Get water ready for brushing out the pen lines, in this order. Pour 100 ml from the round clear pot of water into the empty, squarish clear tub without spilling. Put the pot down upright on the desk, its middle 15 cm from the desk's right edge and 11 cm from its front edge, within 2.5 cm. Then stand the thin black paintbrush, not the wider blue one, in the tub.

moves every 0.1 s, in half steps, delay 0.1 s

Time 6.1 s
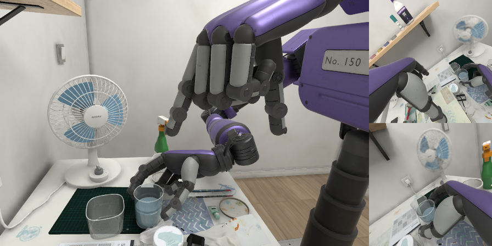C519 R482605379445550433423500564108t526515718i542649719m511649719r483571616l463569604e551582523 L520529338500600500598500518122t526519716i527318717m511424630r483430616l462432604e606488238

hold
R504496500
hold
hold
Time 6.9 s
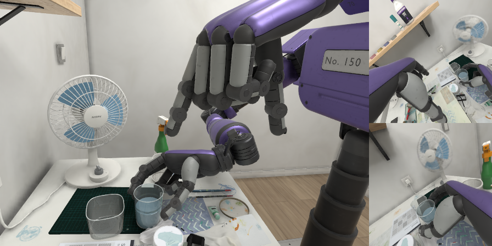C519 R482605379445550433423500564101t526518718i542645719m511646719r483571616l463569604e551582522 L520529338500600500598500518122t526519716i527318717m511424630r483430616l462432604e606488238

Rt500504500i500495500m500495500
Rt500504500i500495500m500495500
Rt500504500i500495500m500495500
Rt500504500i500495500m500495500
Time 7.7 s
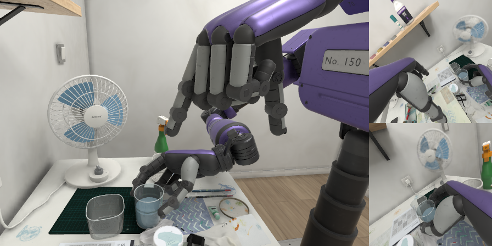C519 R482605379445550433423500564079t527528718i542633719m511633719r483571616l463569604e551582522 L520529338500600500598500518122t526519716i527318717m511424630r483430616l462432604e606488238

Rt500504500m500495500
Rt500504500i500501500m500501500
Rt499500500m500501500
Rt500505499i500497500m500496499r500500498l501500498
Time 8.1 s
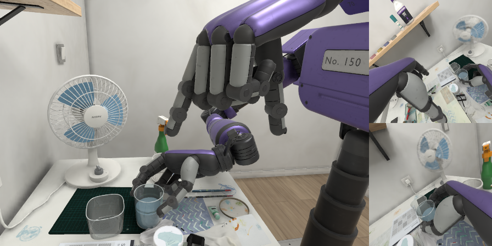C519 R482605379445550433423500564076t527532718i541635719m511632719r483571616l463569604e551582523 L520529338500600500598500518122t526519716i527318717m511424630r483430616l462432604e606488238

Rt500510498i500494499m499492498r500500495l501500495
Rt501515498i500492499m499491498r500500495
Rr500500495l501501496
Rt501515498m500491498r500500495l501501496
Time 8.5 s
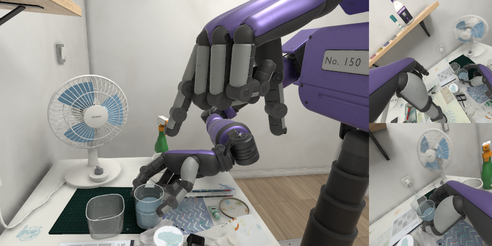C519 R482605379445550433423500564071t526534717i541632719m511630719r483570611l463569600e551582522 L520529338500600500598500518122t526519716i527318717m511424630r483430616l462432604e606488238

Rr500501495l501501496
Rr499501495l500501496
Rr499501495l500501496
Rr499501495l500501496
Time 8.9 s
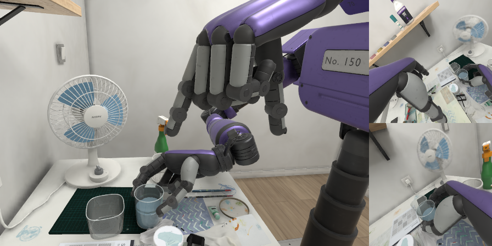C519 R482605379445551433423500564071t527534717i541632719m511630719r483571604l463571594e551582522 L520529338500600500598500518122t526519716i527318717m511424630r483430616l462432604e606488238

R501494502r500501496l500501496
R501486502498500501500r500502497l500501497
R499470503
R499454503500500500500r499503499l500501499e486482497
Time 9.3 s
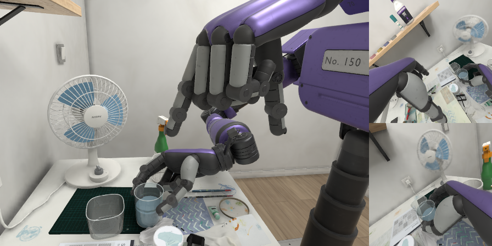C519 R482603379445550433423500564071t526534717i541632719m511630719r483572599l462572590e551582523 L520529338500600500598500518122t526519716i527318717m511424630r483430616l462432604e606488238

R494442513504500500500e477470500
R487436524509500499500r499502499e472464508
R476444541514500501500e472460519
R467456553520500502500e473456533
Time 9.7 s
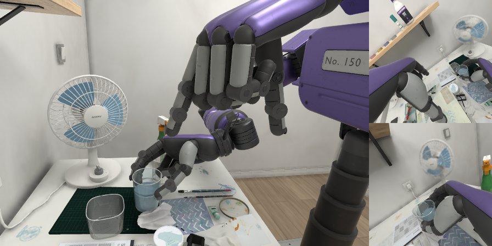C519 R479592383445553436423498564071t526534717i541632719m511630719r482575598l461573589e547576524 L520529338500600500598500518122t526519716i527318717m511424630r483430616l462432604e606488238

R462470561522498501500e477456540
R461478563522498501500e480460540
R465484557520500502500e483464534
R473488547517502504500e489472523
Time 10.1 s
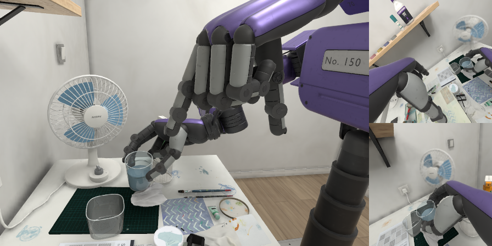C519 R471587397445563445422487562071t526534717i541632719m511630719r482575598l461573589e542567532 L520529338500600500598500518122t526519716i527318717m511424630r483430616l462432604e606488238

R480488533511502503500
R491492520507502500500
R496494512506502501500
hold
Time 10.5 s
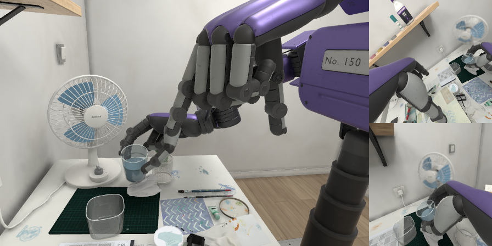C519 R466585404445567450423481561071t526534717i541632719m511630719r482575598l461573589e540562537 L520529338500600500598500518122t526519716i527318717m511424630r483430616l462432604e606488238

hold
hold
hold
hold
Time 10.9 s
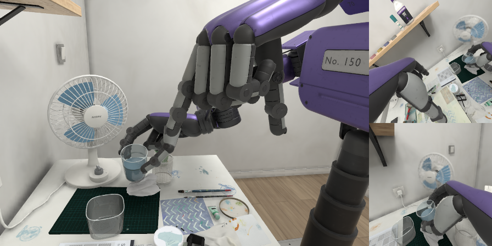C519 R466585404444567451423481561071t526534717i541632719m511630719r482575598l461573589e540562537 L520529338500600500598500518122t526519716i527318717m511424630r483430616l462432604e606488238

hold
R502496499 Lt500499500i500501500
R499498494504500500500 Lt500498501i500502501m500500499
R493500488510500501500 Lt500489503i500511503m500500497r500499497l501500498
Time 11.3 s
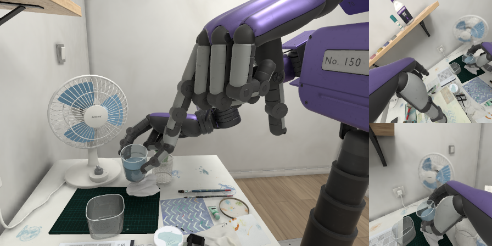C519 R466586404444567451423480561071t526534717i541632719m511630719r482575598l461573589e540562537 L520529338500600500598500518120t526518716i527319718m511424630r483430616l462432604e606488238

R485502479517500501500 Lt500496501i500503501m500500499r500499500l501500500
R480504468524500501500e478476441 Lt500496501i500503501m500500501r500500501
R473504460527500502500e476470426 Li500502501m500500501r500500501
R471506457529500501500e479472419 Lt500499500i500504500m500500501
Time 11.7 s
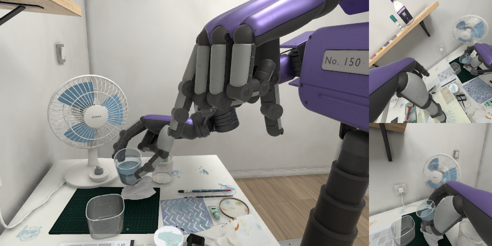C519 R462588399444573461423471557071t526534717i541632719m511630719r482575598l461573589e536558529 L520529338500600500598500519111t526512718i527325720m511424629r483430615l463432604e606488238

R471506457532500502500e482472417 Lt500499499
R472506458530500503500e488474418 Lt500498499
R478504464524500501500t501515498i499493499m500491498r500501499e493478431 Lt500496500
R485502472520498502500e495484447 Lt500495500i500497497
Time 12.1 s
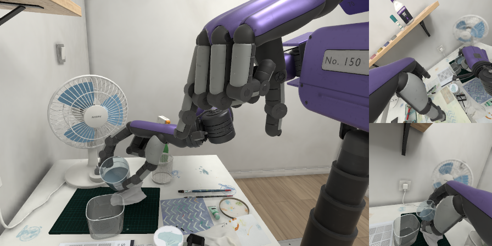C519 R454591391443580480424458549071t526534717i541632719m511630719r482575598l461573589e532551511 L520529338500600499598500519103t527509718i527336722m511424630r483429615l463432604e606488238

R492494479515498502500e497488457 Lt500495500i500498497
R501488483514498503500e499488463 Lt500497501i500495499m500500499
R505484485513498502500e500486465 Lt500486501i500507501m500500495r500500496l500499496
R505488485513500502500e500488462 Lt500497500i500505499m500500501r500500501l500500501
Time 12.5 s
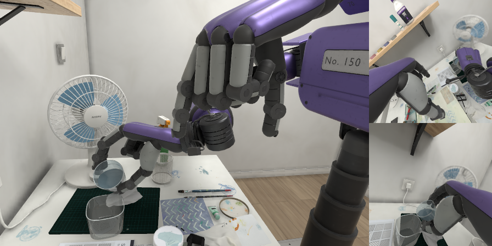C519 R452590387442581490424451543071t526533717i541631719m511629719r482575598l461573589e531547501 L520529338500600500598500518100t527503718i527329721m511424629r483429615l463431604e606488238

R504496491514500501500 Li500505498m500500502r500500502l500500501
R502502496514498501500 Lt499501499i499503498
R503498501513498502500 Li500504499
R504496502513500502500 Lt500497500i500505500
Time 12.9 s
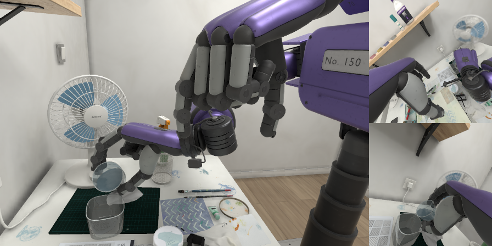C519 R452590385442582499424446537071t527533717i541631719m511629719r482575598l461573589e530544495 L520530338500600500598500518089t526498718i526341719m511424630r483429616l463431604e606488238

R504496500514500501500 Lt500496500
R503496498514500501500 Li499505501
R502496499514500501500 Lt500496500
R503496498514500501500 Lt500496500i500504500
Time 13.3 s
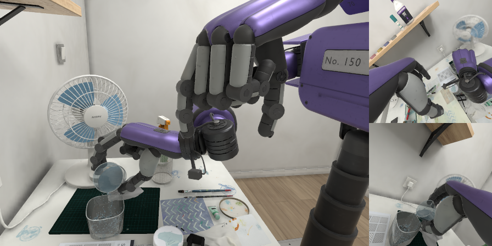C519 R452590386442581508424442531071t527533717i541631719m511629719r482575598l461573589e530542491 L520529338500600500598500518082t526493718i526346720m511424630r483429616l463431604e606488238

R504496495514498501500 Lt500496500
R503494493513498502500e503490470 Lt500496500i500502500
R502494496508500502500 Lt500496500i500501500
Li500504500m500500499r500500499
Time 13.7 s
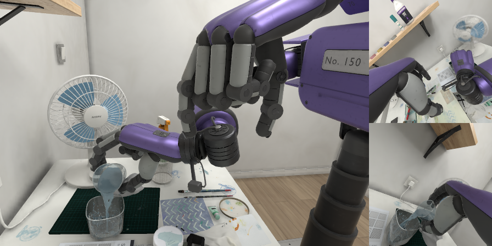C519 R452590385441579517425439524071t527533717i541631719m511629719r482575598l461573589e530539486 L520529338500600500598500518076t526489718i526349720m511424630r483429616l463431604e606488238

Lt501492500i501509500m500500495r500500495l501500496
Lt500498500i500501500m501500500r499500500l501500500
R503498501 Lt500491500i500507500m500500498r500500498l501500499
Lt500498500i499500500m500500503r500500503l500500503
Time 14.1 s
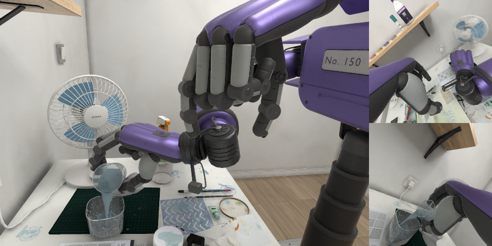C519 R452590385441579517425439524071t527533717i541631719m511629719r482575598l461573589e531539485 L520529338500600500598500518067t527483718i526354720m511424628r483430614l463431603e606488238

R503496498 Lt500498500i500503500m500500501r500500501l500500501
Lt500499500m500500503r500500502l500500502
R502496496 Lt500497500i501504500m499500500r500500499l501500500
R502496496 Lt500498500i500503500m500500501r500500501
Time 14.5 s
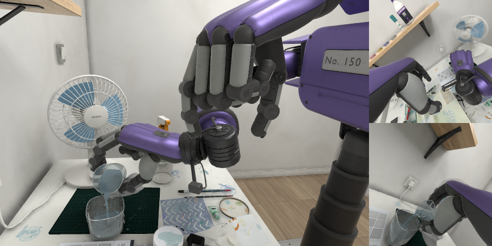C519 R452590385441579517425439524071t527533717i541631719m511629719r482575598l461573589e531539485 L520529338500600500598500518062t526479718i526358720m511424630r483430615l463431604e606488238

R504494495 Lt500497500i500503500m500500499r499500500
Lt500490499i500509499m500500495r500499496l500500496
R502496503488500500500 Lt500496500i500503500m500500501r500499500l500500501
R502498508478500499500 Lt500498500i500504500m500500502r500500501l500500501
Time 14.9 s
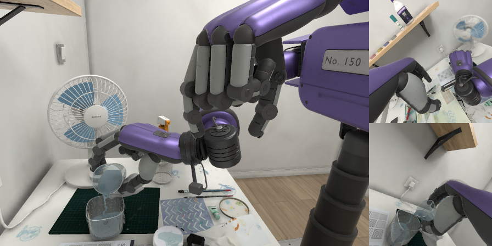C519 R453589384441579516425439525071t527533717i541631719m511629719r482575598l461573589e531539484 L520529338500600500598500518050t527472717i527366719m511424627r483429613l463431602e606488238

R502498511473500498500 Lt500492499i500509499m500500498r500500498l501500498
R501496509473500498500e500522535 Lt500496500i500504499m500500501r500500501l501500501
R501498513474500500500e500522538 Lt500499500i500501500m500500502
R500500516474500500500e503526540 Lt500498500i500503498m500500501r499500500l500500501
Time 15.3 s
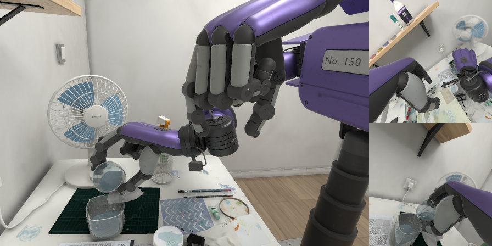C519 R452589385442582499424447537071t527533717i541631719m511629719r482575598l461573589e530543493 L520529338500600500598500518043t527467717i527371719m511424629r483429615l463431603e606488238

R503506524474500500500e506532548 Lt500499499i500502495m500500501r500501500l500500501
R501508528477500500500e508532547 Lt500496499i500501500m500499500l501500500
R503508520486500499500e507524526 Lt500491498i500505500m500500496r500499497l501500497
R501502506e504510502 Lt500499499i500501499m500500501r500499500l501500500
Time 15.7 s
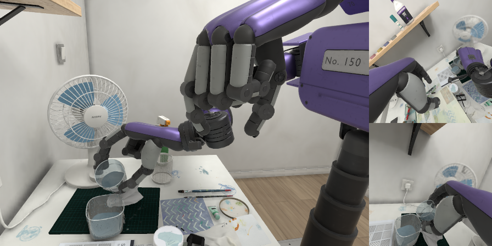C519 R452591389443580483423455546071t527533717i541631719m511629719r482575598l461573589e531549505 L520529338500600500598500518040t527464716i527372717m511424629r483430615l463432604e606488238

Lt500497500i500504497m500500498r500499498l500500498
R502496499503502501500 Lt500494500i500506497m500500494r500500495l500499496
Li501507498m500501494l501499496
R503496501 Lt501496500i501503499m500500494r500500495l501499496
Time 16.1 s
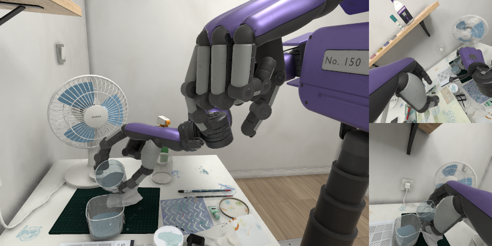C519 R452592389443580483424455546071t527533717i541631719m511629719r482575598l461573589e531549506 L520529338500600500598500518028t527457716i527380713m511424623r483429610l463431600e606488238

L504496502t500501500m500500495r500499495l501499496
L507496503t500510499i499491501m500499509r500500507l500501506
Lt500507501i499494501m500500509r500500507l500502506
Lt500501501i499500500m500499501r499499501l500500501
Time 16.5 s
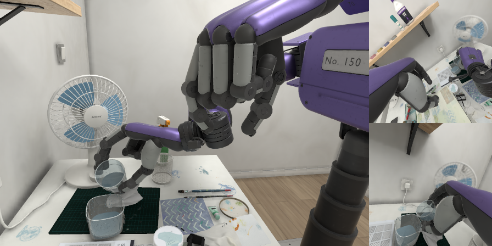C519 R452592389443580483424455546071t527533717i541631719m511629719r482575598l461573589e531549506 L521529338500600500598500518034t527461715i527377714m511424626r483430612l463431601e606488238

Lt500496501i500505499m500500494r499500495l501499496
Lm500500494r500500495l502499496
Li500501500m500500495r500499495l501499496
Lm500500495r500499495l501499496
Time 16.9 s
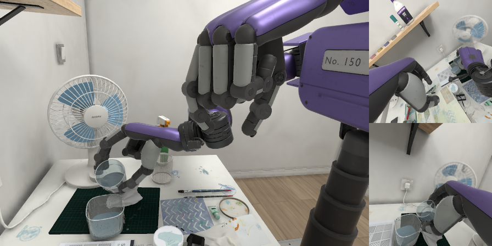C519 R452592389443580483424455546071t527533717i541631719m511629719r482575598l461573589e531549506 L521529338500600500598500518030t527459717i527380713m511424621r483429608l463430598e606488238

Li500499500m500500495r500499495l500499496
Lm500500495r500499495l500499496
Lm500499495r499499495l500499496
Lm500499496r499498496l500499497
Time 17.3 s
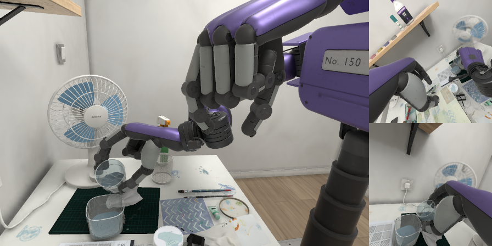C519 R452592389443580483424455546071t527533717i541631719m511629719r482575598l461573589e531549506 L521529338500600500598500518031t527458716i527379713m511423614r483428601l462428592e606488238

Lm500498497l500498498
Lm500498498r500497498
Ll500500499
L503496501
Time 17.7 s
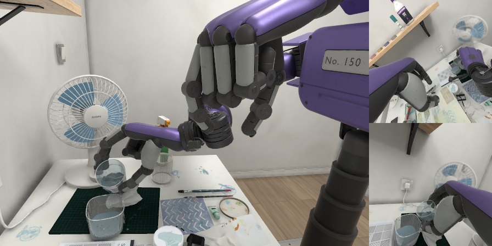C519 R452592389443580483424455546071t527533717i541631719m511629719r482575598l461573589e531549506 L521529338500600500598500518032t527458716i527379713m511421610r483425598l461426589e606488238

hold
hold
hold
Lr501500500l500499500
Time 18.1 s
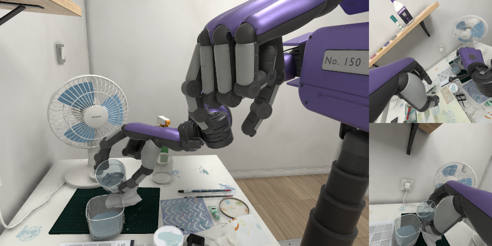C519 R452592389443580483424455546071t527533717i541631719m511629719r482575598l461573589e531549506 L521529338500600500598500518032t527458716i527379713m511421610r483425598l461427589e606488238

hold
hold
hold
Ll500501500
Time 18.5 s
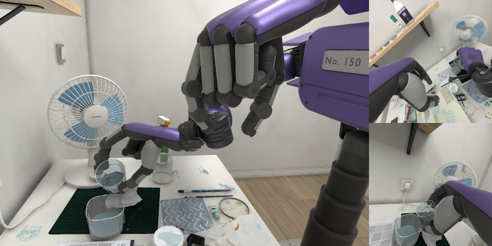C519 R452592389443580483424455546071t527533717i541631719m511629719r482575598l461573589e531549506 L521529338500600500598500518032t527458716i527379713m511421610r484425598l460426589e606488238

hold
Ll501500500
Lr499499500
Ll501500500
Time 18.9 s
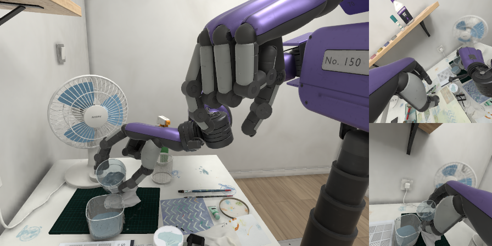C519 R452592389443580483424455546070t527533717i541631719m511629719r482575598l461573589e531549506 L521529338500600500598500518032t527458716i527379713m511421610r484425598l461427589e606488238

hold
hold
hold
hold
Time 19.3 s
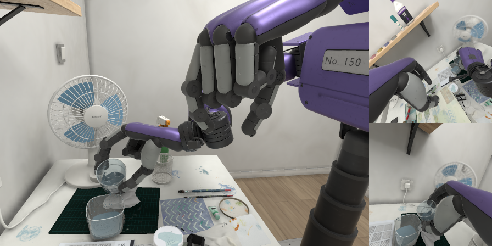C519 R452592389443580483424455546070t527533717i541631719m511629719r482575598l461573589e531549506 L521529338500600500598500518032t527458716i527379713m511421610r483424598l461427589e606488238

hold
hold
hold
hold
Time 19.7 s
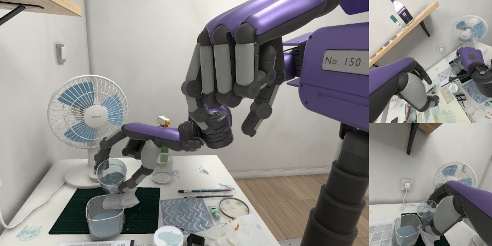C519 R452592389443580483424455546070t527533717i541630719m511629719r482575598l461573589e531549506 L521529338500600500598500518032t527458716i527379713m511421610r483424598l461427589e606488238

Ll499500500
Lr501500500
hold
Ll501500500
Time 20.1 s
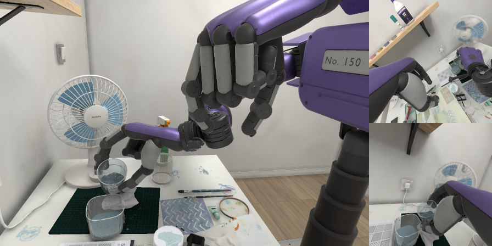C519 R452592389443580483424455546070t527533717i541630719m511629719r482575598l461573589e531549506 L521529338500600500598500518032t527458716i527379713m511421610r484424598l460427589e606488238

Lr499500500
Ll501500500
Ll501500500
hold
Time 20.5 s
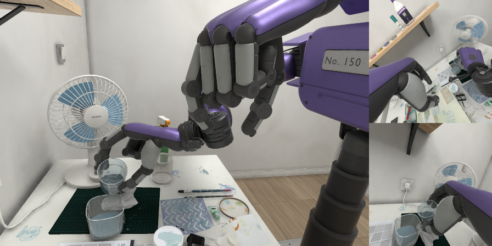C519 R452592389443580483424455546070t527534717i541630719m511629719r482575598l461573589e531549506 L521529338500600500598500518032t527458716i527379713m511421610r483424598l460427589e606488238

hold
hold
hold
hold
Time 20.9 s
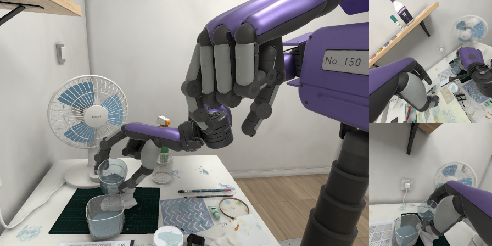C519 R452592389443580483424455546070t527534717i541630719m511629719r482575598l461573589e531549506 L521529338500600500598500518032t527458716i527379713m511421610r483424598l461427589e606488238

hold
hold
hold
hold
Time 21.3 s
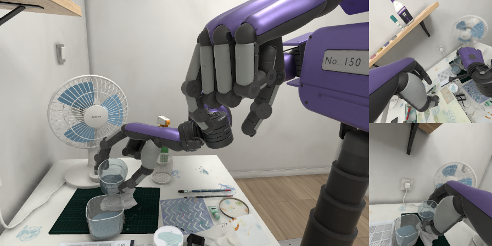C519 R452592389443580483424455546070t527534717i541630719m511629719r482575598l461573589e531549506 L521529338500600500598500518032t527458716i527379713m511421610r483424598l461427589e606488238

hold
hold
hold
hold
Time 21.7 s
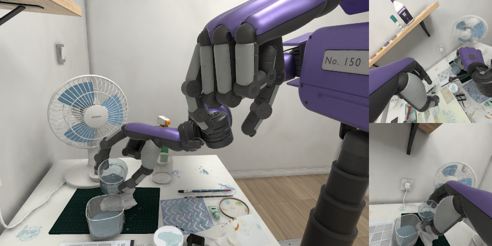C519 R452592389443580483424455546070t527534717i541630719m511629719r482575598l461573589e531549506 L521529338500600500598500518032t527458716i527379713m511421610r483424598l461427589e606488238

hold
hold
hold
Lr501500500l499500500
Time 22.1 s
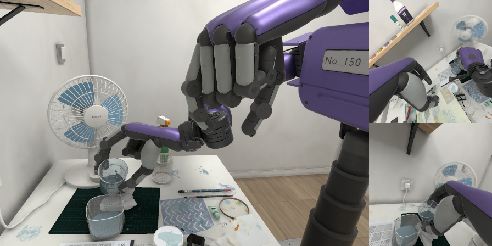C519 R452592389443580483424455546069t527534717i541630719m511629719r482575598l461573589e531549506 L521529338500600500598500518032t527458716i527379713m511421610r483424598l461427589e606488238

hold
Ll501500500
Lr499500500l501500500
Ll501500500
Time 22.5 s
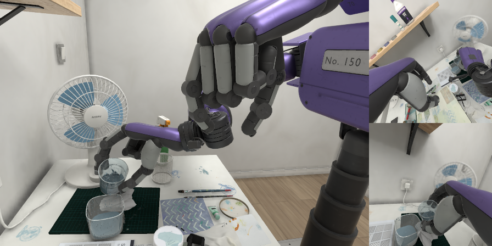C519 R452592389443580483424455546069t527534717i541629719m511629719r482575598l461573589e531549506 L521529338500600500598500518032t527458716i527379713m511421610r484424598l460427589e606488238

hold
hold
hold
Rt500516498i500495500m500490498
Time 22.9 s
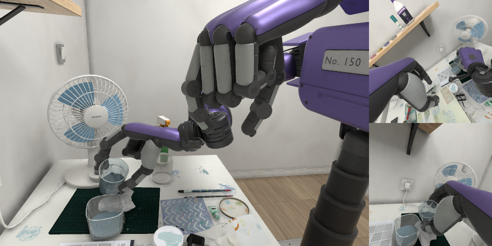C519 R452592389443580483424455546069t527534717i541629718m511629719r482575598l461573589e531549506 L521529338500600500598500518032t527458716i527379713m511421610r483424598l461427589e606488238

hold
hold
hold
hold
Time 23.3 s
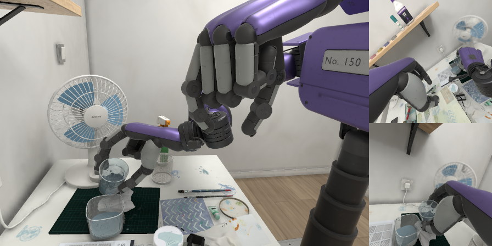C519 R452592389443580483424455546069t527534718i541629719m511629720r482575598l461573589e531549506 L521529338500600500598500518032t527458716i527379713m511421610r483424598l461427589e606488238

hold
hold
R502494499501502502500
R499492498503502505500 Lt500504494i500498492m500503520r501505518l501505516
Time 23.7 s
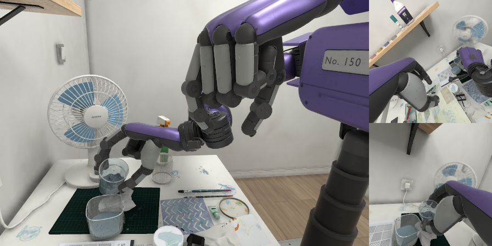C519 R452591389443580483424455547069t527534718i541629719m511629720r482575598l461573589e531549506 L521529338500600500598500518032t527458716i527379713m511421610r483424598l461427589e606488238

R497488495508504509500t501517497i499494499m500489497 Lt499504492
R496486493512506512500 Lt500501491i501499492
R494486490514508515500 Lt501496490i501502493r499500503l501500502
R494488487514508515500 Lt501497492i501504493
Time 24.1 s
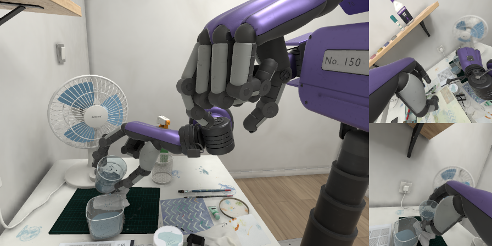C519 R450589388436577491429447546068t527534718i541629719m511629719r482575598l461573589e531548501 L521529338500600500598500518032t527460707i528378703m511424630r484429616l461432604e606488238

R493488485517508516500 Lt501496490i501504496
R492490484515508517500e509492438 Lt501498494i501504499r499500500l501500500
R494494483515508517500 Lt501498497
R494496483514506515500 Lt501494499i500505500
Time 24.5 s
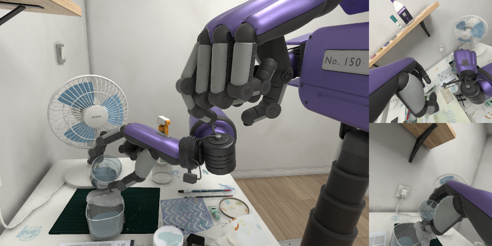C519 R447587386427569504440433543068t527534718i541629719m511629719r482575598l461573589e532546489 L521529338500600500598500519025t529455696i529384698m511424630r483430616l463432604e606488238

R495500480514506515500e524522440 Lt500496500i500504500
R495502480513506513500e531536443 Lt500493500i500505500
R498504482510504513500e530536453 Lt500502500i500502499
R500500488507502512500e526528465 Lt500496499i501508498m500500496r500499496l501499496
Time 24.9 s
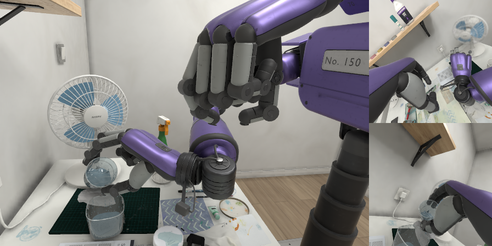C519 R445587382422560516449423539068t528534718i541629719m511629719r482575598l461573589e537549477 L521529338500600499598500519017t529449696i529388698m511424630r483430616l463432604e606488238

R503500493507500507500e521526478 Lt500496500i500505500m500500501r500501500l501500500
R503498498507498507500 Lt500491500i500504501r500500501
R504498500507498507500e514522492 Lt500496501i500503501r500500502
R504498500507498507500 Lt500498500i500505500
